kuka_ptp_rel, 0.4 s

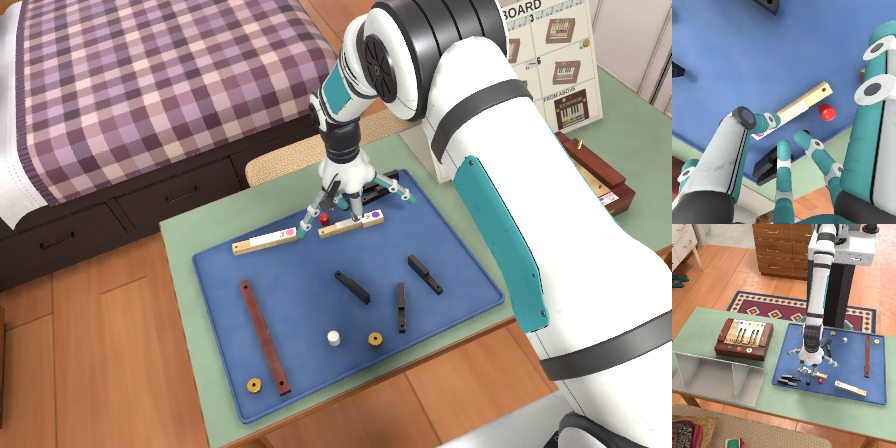R joints -1 60 76 0 44 7, 694 15 59, 0 0 -100, 100 -10 0, 25, tips 0 -21 146, 113 -37 129, 12 16 146, -12 16 146, -112 -36 129. Torso joints 765. Base. Camera 46 195 826, 63 -14 -77, -36 -92 -13

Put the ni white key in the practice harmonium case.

PTP_REL {A1 -0.04, A2 2.27, A3 -0.91, A4 0.00, A5 -1.35, A6 0.04}
GRIP(25.3)
